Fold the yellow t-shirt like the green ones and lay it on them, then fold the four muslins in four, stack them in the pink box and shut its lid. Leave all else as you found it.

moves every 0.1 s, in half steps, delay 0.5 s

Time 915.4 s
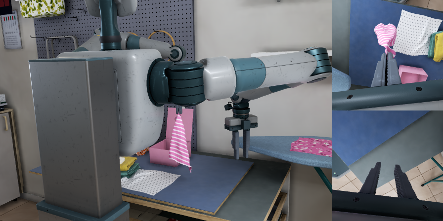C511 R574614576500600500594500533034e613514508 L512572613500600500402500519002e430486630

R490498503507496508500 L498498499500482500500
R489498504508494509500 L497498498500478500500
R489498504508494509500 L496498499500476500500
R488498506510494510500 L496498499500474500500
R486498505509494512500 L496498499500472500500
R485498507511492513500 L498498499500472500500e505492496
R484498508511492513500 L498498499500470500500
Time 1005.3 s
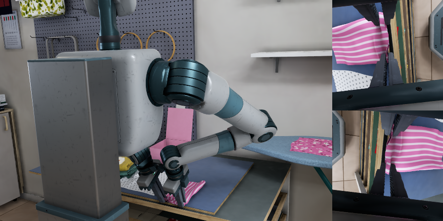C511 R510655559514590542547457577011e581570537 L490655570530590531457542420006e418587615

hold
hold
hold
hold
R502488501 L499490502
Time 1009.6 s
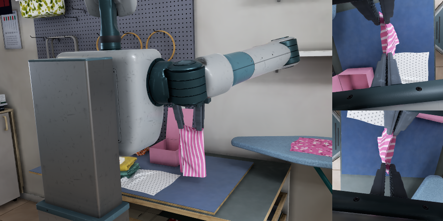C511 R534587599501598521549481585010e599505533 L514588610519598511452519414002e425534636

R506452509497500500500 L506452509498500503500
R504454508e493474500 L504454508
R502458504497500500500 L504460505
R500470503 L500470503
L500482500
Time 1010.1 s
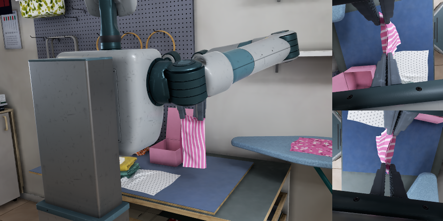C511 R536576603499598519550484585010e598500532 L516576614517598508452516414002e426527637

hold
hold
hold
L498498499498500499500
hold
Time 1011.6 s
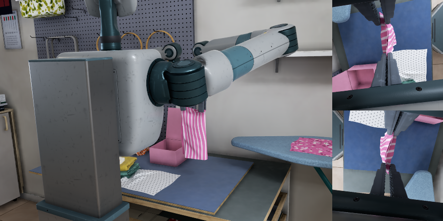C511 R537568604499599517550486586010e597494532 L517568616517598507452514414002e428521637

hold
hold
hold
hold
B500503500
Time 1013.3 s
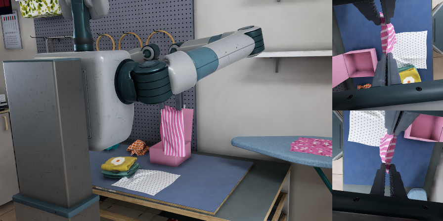C511 R510568621499599517550486586010e573494547 L490568632517598507452514413002e404521651

B501524500
L505498494500500503500 B500511500
hold
hold
L501498496
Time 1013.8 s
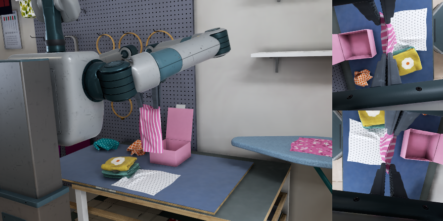C511 R484568636499599517550486586010e547494562 L465568647517598506452514414002e378521667

hold
hold
hold
hold
hold
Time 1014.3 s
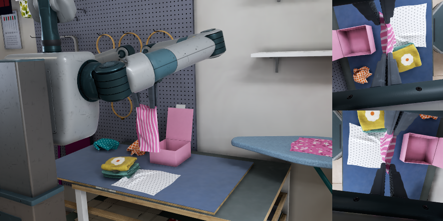C511 R482568637498598517550486585010e541494565 L462568648516599507451514414002e373521670

hold
hold
R503498510 L503498510
R510498520 L509498522
R516498532 L516496532
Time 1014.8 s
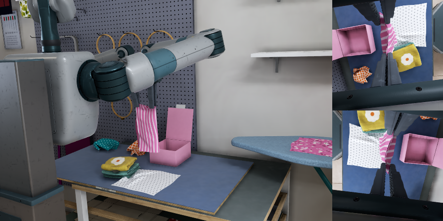C511 R481568638499599517550486586010e541494565 L462568649516599506452514414002e373521670

R520498540 L520496540
R523498547 L524496545
R526498552 L525496551
R530496554 L528496556
R532498558 L532498558
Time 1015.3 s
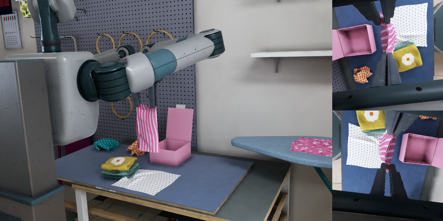C511 R482568639499599517550486586010e541495566 L463568651516599506452513414002e373521670

R535498560e481508526 L535498560
R537498562 L535498560
R538498563 L535498563
R537498562 L535498563
R537500562 L537498562
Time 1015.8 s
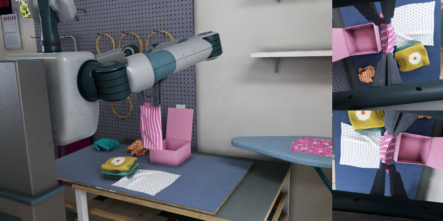C511 R487568649498599517550486586010e539497569 L468568660516599506451513414002e375521669

R537500562 L537500562
R535500558 L535500558
R534502555 L534502555
R532502551 L529502551
R528502546e470514535 L528502546
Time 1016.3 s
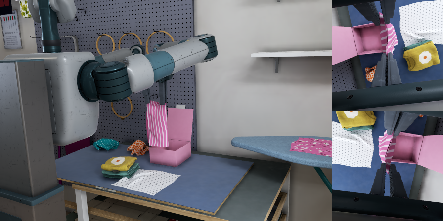C511 R494568662498599517550486586010e535498574 L475568673516599506451513414002e381520668

R525502541e470510530 L524500542
R520502534 L521500535
R515500523 L512500524
hold
hold
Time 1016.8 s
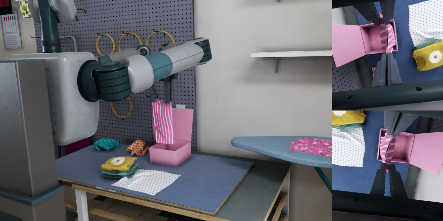C511 R501569673498599517550486586010e530501580 L481569684516599506451513414002e388520666

hold
hold
hold
hold
hold
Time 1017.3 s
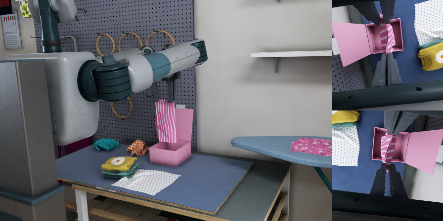C511 R505569679499599517550486586010e527502584 L485569690516599506452513414002e393519664

R496498499
hold
hold
hold
R500496497
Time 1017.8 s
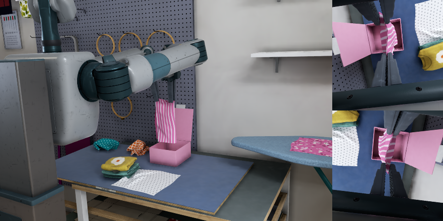C511 R505569679499599517550486586010e526502584 L485569690516599507452514414002e393519664

hold
hold
hold
R500502497 L498500496
R498514499e495520504 L498512496e505510496
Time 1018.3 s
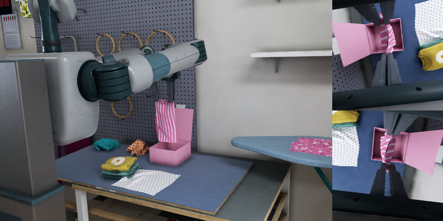C511 R504569679499599517550486586010e526502584 L485569690516599506452514414002e393519664

R498532499e495538504 L498530499e505528496
R497552498e495556506 L498550499e504548498
R498560499e496564505 L498560499e504558498
R498556499e496560505 L498558499e505556496
R500548497e496554505 L500550497e507552498
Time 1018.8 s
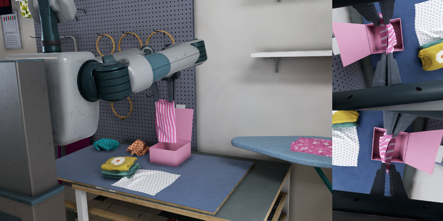C511 R504569679499599517550486586010e526502584 L485569690516599506452514414002e393519664

R498542496e495548504 L498542496e506546495
R498546496e495556504 L498546496e507552498
R498550496e494560505 L498550496e507556498
R498552499e494562505 L498552499e507558498
R498544499e494556505 L498542499e508552496
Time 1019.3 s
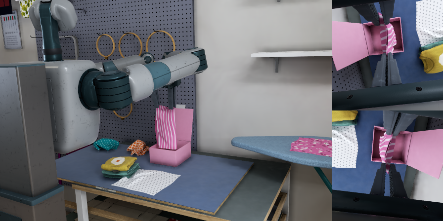C511 R504579679499599517550486586010e526511584 L485579690516599506452513414002e393527664

Re494540505 L498526499e508536496
hold
hold
R500500497
hold
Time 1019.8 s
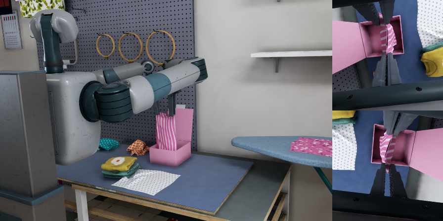C511 R504589679499599517550486586010e526521584 L485589690516599506452514414002e393536664

hold
hold
hold
hold
R494504491 L496504492
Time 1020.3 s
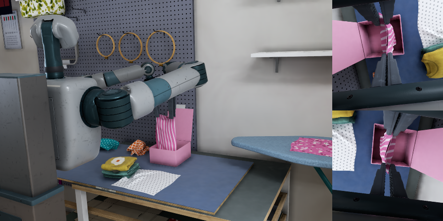C511 R504591679499598517550486586010e526525584 L485591690516598507452514414002e393540664

R491510486502500501500 L491512488
R489518484 L489518484
R489522484 L489522484
R491524488 L493522490501502498500
R496524495 L497524498
R502524504 L502526507
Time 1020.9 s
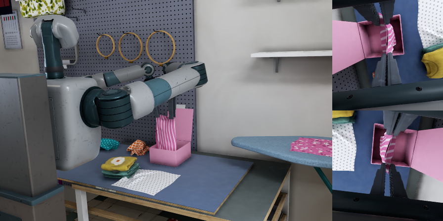C511 R504592679499598517550486586010e526525584 L485592690516599507452514414002e393541664

R509526514503500500500 L508526516504500498500
R515526523504500498500 L514526525
R517526530505502496500 L517526530507500498500
R519526531506502495500 L519526531505500496500
R519528531506500495500e479522522 L519528531508500496500
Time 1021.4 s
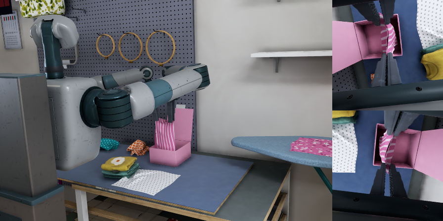C511 R503596677498598518550485585010e529527583 L483596688517598507451514414002e390544665

R519530531508500496500e483520517 L519528531508500496500
R519528531508500496500 L517530530508498496500
R519530531508500496500 L519530531508498496500
R519530531509500494500 L519530531509500494500
R519530531509500494500 L519530531509500494500
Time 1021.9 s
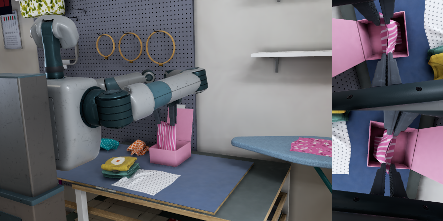C511 R506602682500598520550483585010e527531585 L487602693518598509451517414002e393546664

R519530531509502494500 L519530531509500494500
R521530533509502494500 L518530533508500493500
R521530533508500496500 L519528531506500495500
R519530531508500496500 L518528533508500496500
R519528531508500496500 L519526531508498496500
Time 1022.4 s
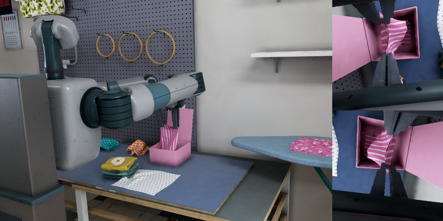C511 R510608689502597525549477584010e524534588 L490608700520597514452523415002e396550663

R517526530508500496500 L517528530508498496500
R517526530508500496500 L517526530509498494500
R515528526506500495500 L515528526509500494500
R515526523508500493500 L515526523
R515526521506502495500 L512526521508500496500
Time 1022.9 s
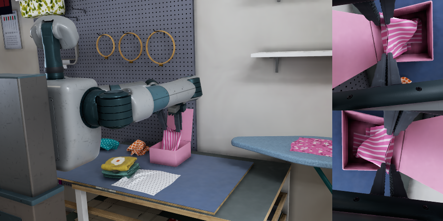C511 R513614695505595529549472583010e521540590 L494614706523595518453528416002e399553661

R511526518508502496500 L510524520508500496500
R510524517508500496500 L510524517
R509524514 L509524514505500496500
R508522513505500496500 L508522513505500496500
R506520509505500496500 L506520509505498496500
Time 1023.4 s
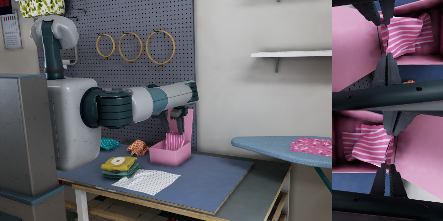C511 R517620701508594534548467581010e518545593 L498620712526594523454533418002e403556658

R504512505 L502512507
hold
hold
hold
hold
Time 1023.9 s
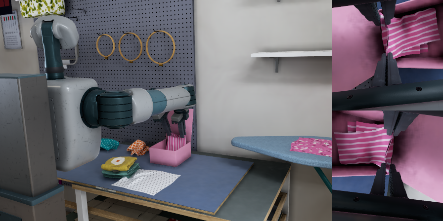C511 R520625705510592538548462579010e515549594 L500625716528592527455537419002e406559656

hold
hold
L496496495
hold
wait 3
R496500492 L496502492e504496498
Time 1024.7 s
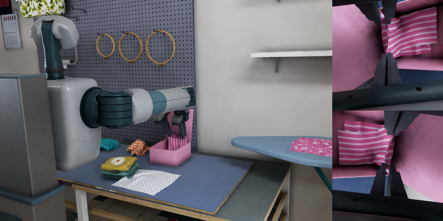C511 R520626705511591539547461579010e515550594 L501626717529592528456539419002e406560656

R493504485 L492506487e496502502
R491510478498502499500e505500496 L491510481
R492512474 L488514479
R490516473 L486516475
R486518472498500499500 L486518472502500501500
R484520471 L484520471
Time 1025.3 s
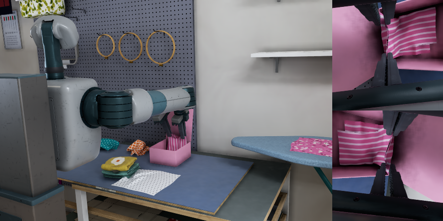C511 R520627705511591539547461579010e515550594 L500627716529592528456539419002e406560656

R483522470 L483524470
R483524470501500498500 L483524470501502498500
R481526469 L480526470
R481526469 L480526470501500498500
R483528470 L481528469501500498500
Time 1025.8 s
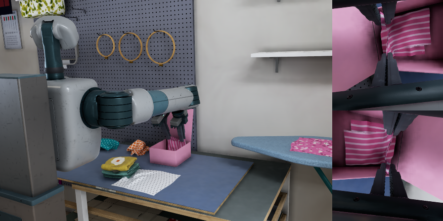C511 R518630701512592538548461579010e519549592 L498630712528591529456539419002e401562658

R483528470 L483530470
R483530470 L483530470
R483532470e508512489 L483530473
R481532471e505512494 L483532473
R483532473 L483532473
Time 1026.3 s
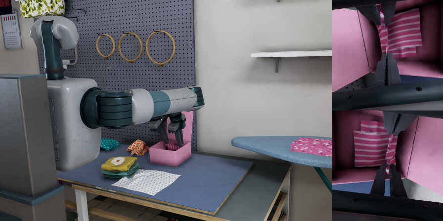C511 R515635695513591539547460578010e523550589 L495635707529591530456540420002e395565661

R483530475 L485532474
R486530475 L485530477
R485530477 L487528478e494514498
R488526479 L485526479499500502500
R489524482499500502500 L487524481
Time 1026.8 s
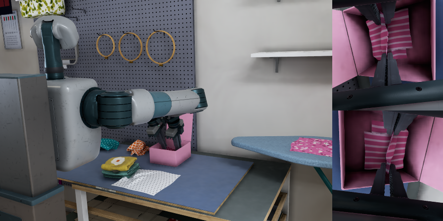C511 R512641690513591539547460578010e526552586 L492641702529591530456541420002e390570661

R490522483 L489522482
R492520484 L491518486499500502500
L494512491
hold
hold
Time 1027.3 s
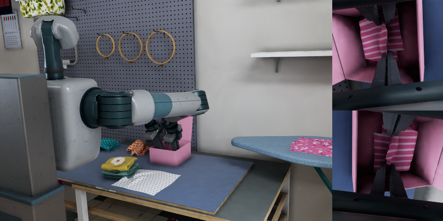C511 R509647686513591539547460579010e527554585 L490647697529591530456540420002e387573662

R497498498
hold
hold
hold
hold
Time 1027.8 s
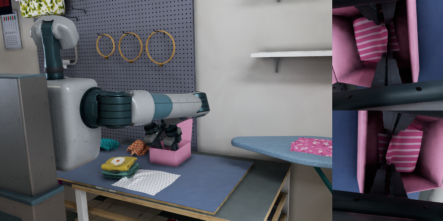C511 R508651684512592538548461579010e528556584 L488651695528591529456539419002e386575661

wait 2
R500498497499500502504 L500496497498500499510
R498496496497500500510 L498496496497500500509
R496496495496498502500 L496494495496500502500
R495494494496498502500 L498494493496500502506
R498494493496498502500 L498494493495500504500
R498494493496500502500 L496494492495500504505
R498494493496500502500
R496496495496500502500 L496496492496500502500
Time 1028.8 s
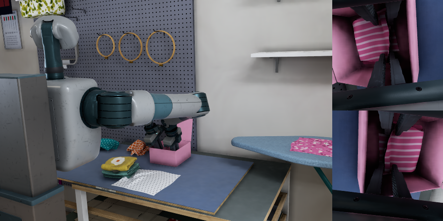C511 R508651684512592537548462579020e528557584 L488651695528592528456538419011e386575661

R496496495
L498496496
hold
hold
hold
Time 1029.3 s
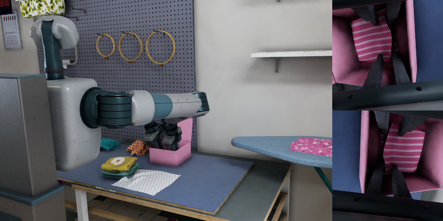C511 R507650683510593535548465580020e528556584 L488650694526593525455535418022e387574661

R498498496496500502500 L498498496496500502500
R496498495494500505500 L496498495492500504500
R496498492490500507500 L494498491490500507500
R496498489487498508500 L492498491488500509500
R496498489484498508500 L493498490486500509500
R493496490483498510500 L493496490484500511500
R494496488482500511500 L494496488482500511500
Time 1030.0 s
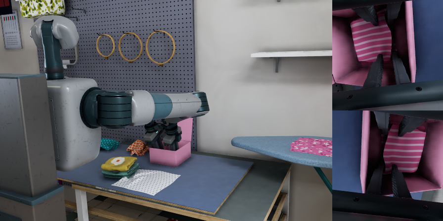C511 R507650683509594534548466581020e527556584 L488650694526594524455534417022e388574661

R492496487482500511500 L492494487482502511500
R492494487482500511500 L491494486481502513500
R491488486481498513500 L491488486481502513500
R491470486482498511500e470494527 L492470487482500511500
R491450488483498510500 L492450487483500510500
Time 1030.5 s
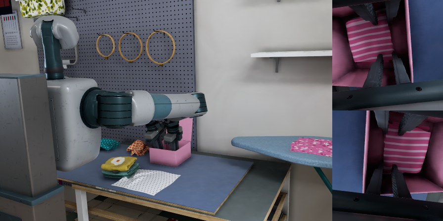C511 R507650681504597525549476584020e525557586 L487650692520597516453524415022e391573660

R494434491 L494436491
R496428495 L496428495
R498426499 L498428499
R502428501 L500428500
R502428501 L500428500e506458505
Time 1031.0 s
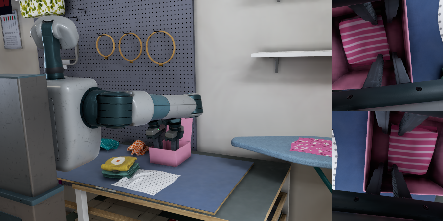C511 R505648679496599513550491586020e521558589 L486648690513599503451509413022e398571658

R500430500 L498430499
R498432496 L497432498
R496434492503502500500 L493434492501500498500
R492438487e512462491 L491436488e492482507
R490440483e513460489 L489440484503500500500e486472509
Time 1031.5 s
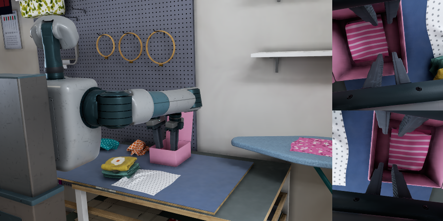C511 R505636679494599508549496587020e521551590 L485636690510599498451503413022e399564659

R487444481501500498500 L490444480503500500500
R488446479501500498500 L485448479503500500500
R487452478 L487450478
R487454478503500500500 L487454478501500498500
R487460478 L487458478
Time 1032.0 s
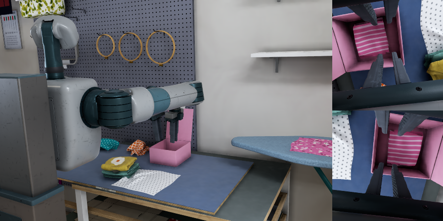C511 R505623678494599509550495586020e524544589 L485623689510599499451504413022e397557661

R488464479 L487464481501500498500
R491474486 L490476483
hold
R496494495
hold
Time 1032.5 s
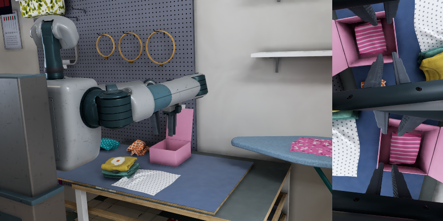C511 R503613675495599510550494586020e527536585 L483613686511599500451506413022e393552663

L498498499
hold
R498498496501500498507 L497498498
R496500485498500499500 L493500490502498501500
R495504474498500499514 L488504479500498503504
